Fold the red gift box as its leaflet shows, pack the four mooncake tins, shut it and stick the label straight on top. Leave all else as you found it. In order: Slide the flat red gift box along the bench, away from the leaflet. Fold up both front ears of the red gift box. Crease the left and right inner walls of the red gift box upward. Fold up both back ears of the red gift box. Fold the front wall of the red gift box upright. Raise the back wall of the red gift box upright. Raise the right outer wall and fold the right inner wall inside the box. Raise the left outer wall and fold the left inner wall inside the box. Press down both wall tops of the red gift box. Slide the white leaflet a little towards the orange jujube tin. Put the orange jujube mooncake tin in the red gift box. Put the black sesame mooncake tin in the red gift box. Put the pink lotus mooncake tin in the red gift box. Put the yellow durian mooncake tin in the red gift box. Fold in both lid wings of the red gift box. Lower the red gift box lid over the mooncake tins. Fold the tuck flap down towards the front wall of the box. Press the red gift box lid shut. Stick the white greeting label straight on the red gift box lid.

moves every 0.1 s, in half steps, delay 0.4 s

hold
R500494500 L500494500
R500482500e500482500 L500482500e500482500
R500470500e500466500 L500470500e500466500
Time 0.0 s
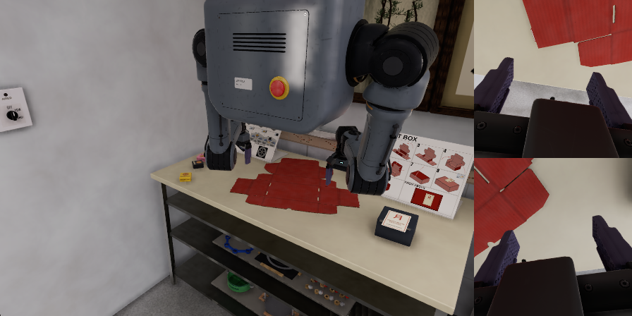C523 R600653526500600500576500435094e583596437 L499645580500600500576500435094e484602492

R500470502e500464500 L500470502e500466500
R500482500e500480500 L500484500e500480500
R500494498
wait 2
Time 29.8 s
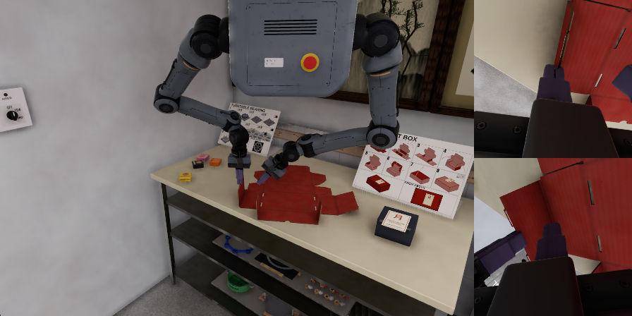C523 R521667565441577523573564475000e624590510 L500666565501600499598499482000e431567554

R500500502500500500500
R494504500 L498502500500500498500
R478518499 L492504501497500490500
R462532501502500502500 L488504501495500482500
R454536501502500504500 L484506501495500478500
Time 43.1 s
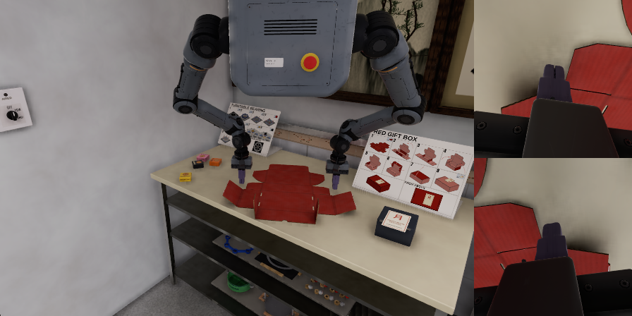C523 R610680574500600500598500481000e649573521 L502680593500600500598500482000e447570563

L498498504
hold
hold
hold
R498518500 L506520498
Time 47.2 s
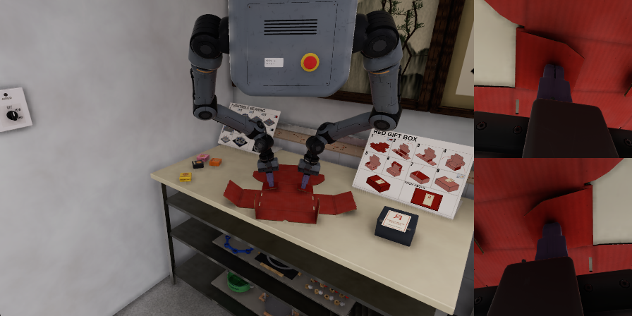C523 R575683581481598503597519482000e632580527 L539683587519598496597481483000e466577562

R500418498500500496500e532484502 L500422500502502504500e473480518
R504400498500498494500e534478506 L496406504502504506500e472472524
R501408490498494494540e524482508 L494418500502508506540e482476523
R485438457499476492540e512490503 L492448493504524506540
R471468426501458490540e504498496 L491476487504540506540
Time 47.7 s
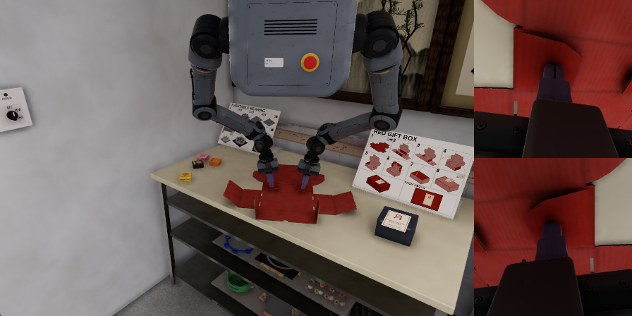C523 R574680580481598503596520482000e633580527 L539680587520598496596480483000e465577562

R462488407503448490540 L491498483504550506540
R459496401503442492540 L493508483506556504540
R457498399503440492500 L493514482506558504540
R457498401503442492500 L493516483506558504540
R457498401503442492500e472514504 L493516483504558502538
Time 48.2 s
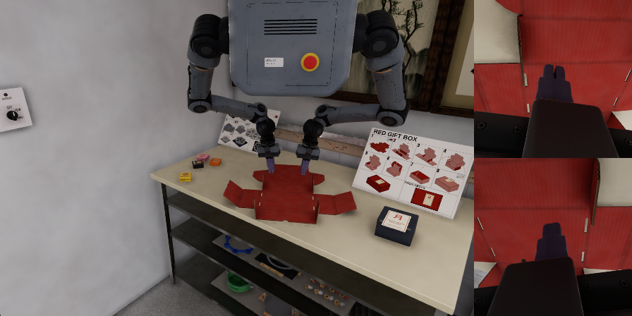C523 R571660572487599501599513500003e639577527 L538663586514599496593486465008e460571568

R454498403503442492500e466504528 L493516482504560502500
R454502405503442492500e454494551 L491516483506560504500
R454508409503444492500e438494556 L493516485506558504500
R447524420500450494500e430508533 L493516485506558504500
R440544432498456498500e427518509 L493516483506560504500
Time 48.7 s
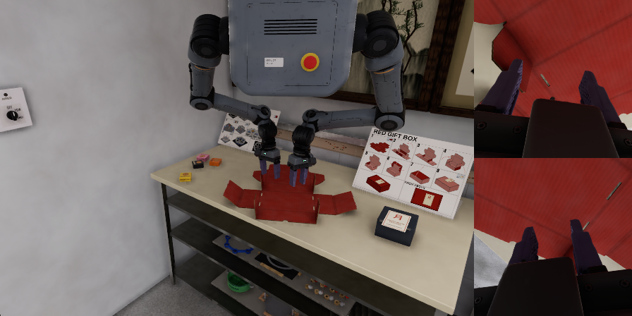C523 R559659544494600499585505553043e634580525 L536667581508600495561491421080e463569571

R434556437498460500500e433526487 L493516482506560504500
R432560443498460500500 L495514486506554502500
R432562445498462502500 L497510490502532502500
R435558452498464502500 L498504498500510500500
R462536471500478502500
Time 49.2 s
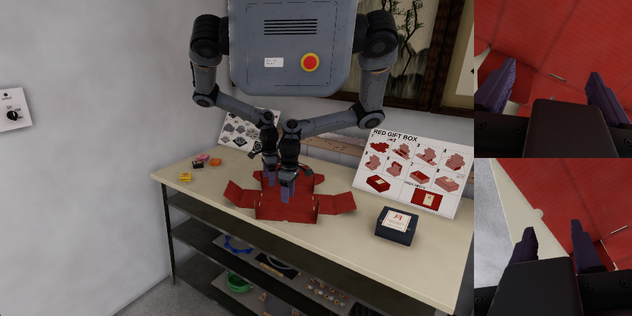C523 R545665521500600500549500587043e618581535 L534671576502600498508498400090e467566573

R485510489 L498500500500500500500
R502500500500500500500
hold
hold
R502500498 L502536500
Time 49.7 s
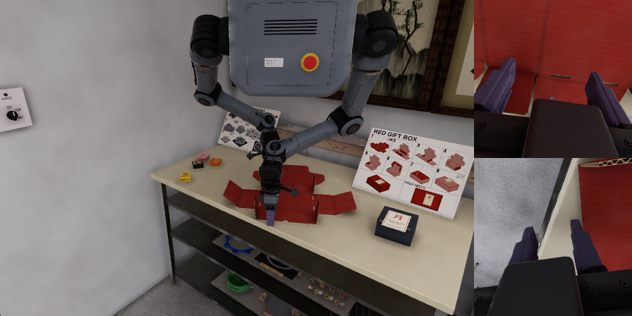C523 R528680508500600499519501598043e599586531 L533673574500600500482500402090e468565574

R504504498 L504568498
R506520500 L502564494
R504534506 L500540498e519512491
R501528512 L498520502
R501514512
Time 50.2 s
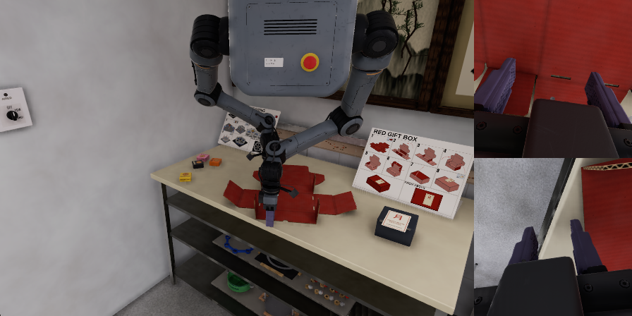C523 R528680508500600499518501598043e599586531 L533676575500600500482500402090e470567574

R503504514
R505500518
R505494520500500500500
R503484512
R503468512e507492511 L498512498500500500500
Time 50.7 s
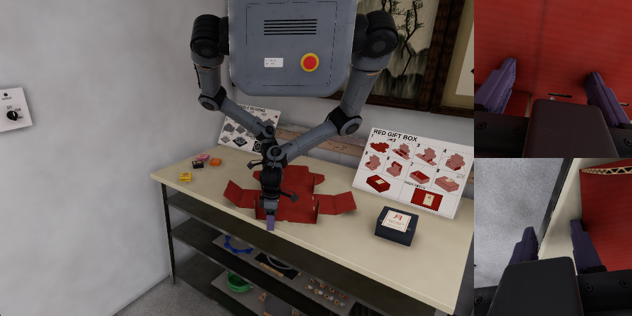C523 R529685509500600499518501598043e598585532 L534685574500600500482500402089e473570571

R505456516
R504452524
R506452528
R506458534
R506464534504500498500
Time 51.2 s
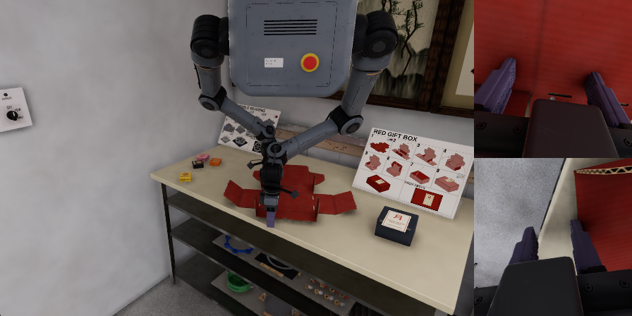C523 R530682511500600498518503598043e600585533 L534685574500600500482500402089e474570571

R505466520512500497500
R501476508520500497500
R500514506524500498500e484500501
R503556512526500496500e476496506
R505570520524500496500e471494510
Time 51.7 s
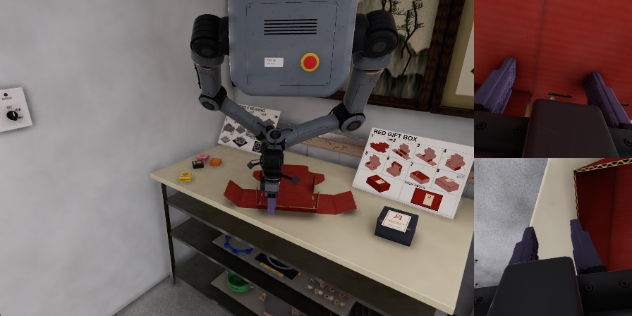C523 R531671517500600498518502598043e602583536 L534685574500600500483500402089e474569571

R507564520520500497500e469494508
R506538522
R505510522
R505488520498500504500
R503476512493500510500
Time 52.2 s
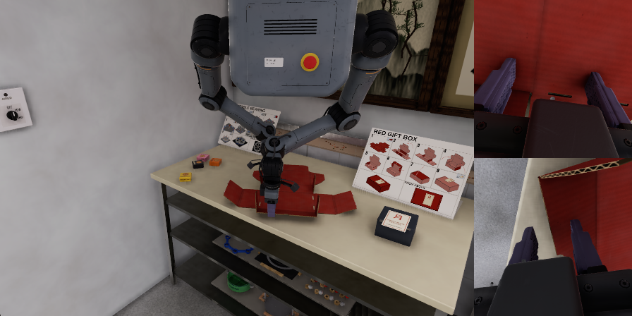C523 R531678521504598519518481596043e597582537 L534685574500600500483500402089e474570571

R507466518491500519500
R508462527488498527500
R512462533488496531500
R512468537488496533460e582448540
R509476539488496533460e592466510
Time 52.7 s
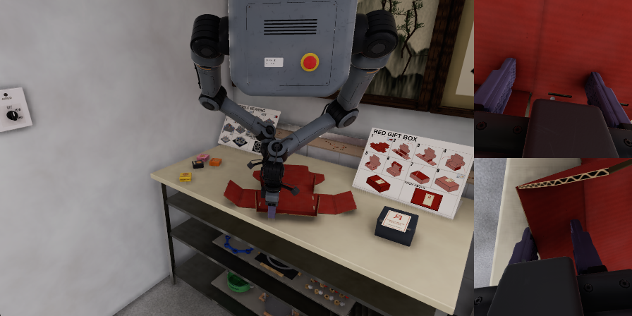C523 R532680526501598522519479596043e598580541 L534685574500600500483500402089e474570571

R510484537490496533460e587478490
R506492524496498532500e574492475
R505498512502498528500e559506464
R504502504505500516465
R506504506
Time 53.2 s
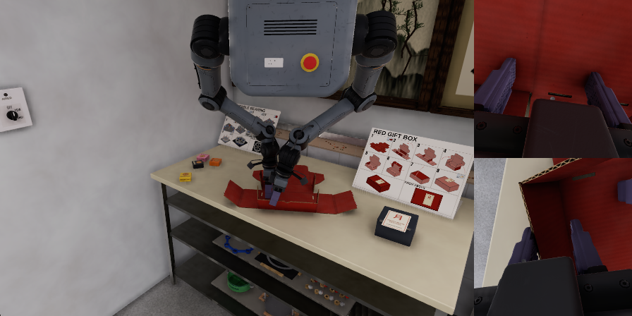C523 R534671535472596510519496598044e619568551 L534685575500600500483500401089e474570571

hold
hold
hold
hold
hold
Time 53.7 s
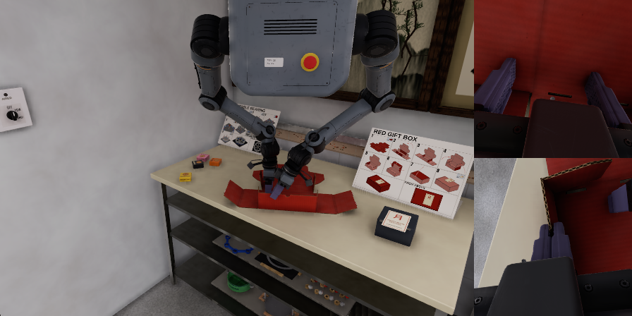C523 R534669538454588508518500598004e631567546 L534685575500600500483500401089e474570571

R506510498 L498500502500500500500
L499490512
R506512498 L501490542
L505496569
L497500570
L484500555
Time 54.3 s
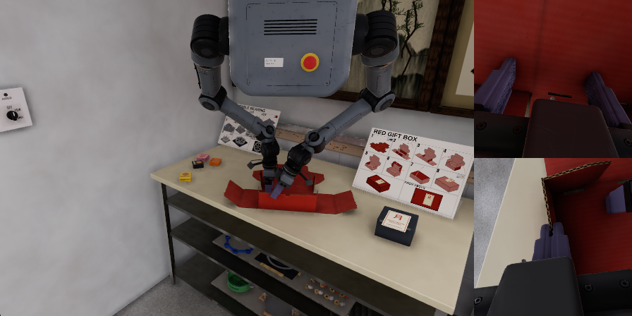C523 R534669538454588509517499599003e631567546 L534685575500600500484500401090e474570571

L466500534
L455498517
L468482502
L490466493
L501466490e481482513
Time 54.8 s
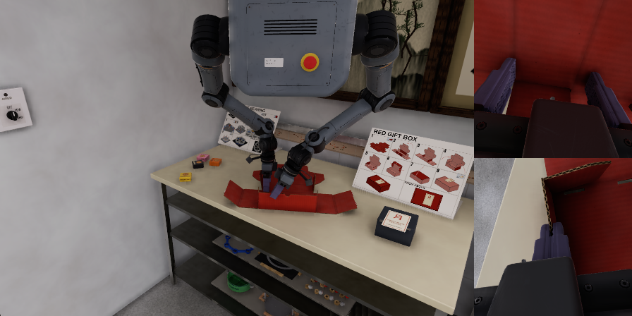C523 R534669538454588509517499599003e631567546 L532684589500600500483500401090e476567574

L499476484
L499476480
L496472476
L494468468
L495468460
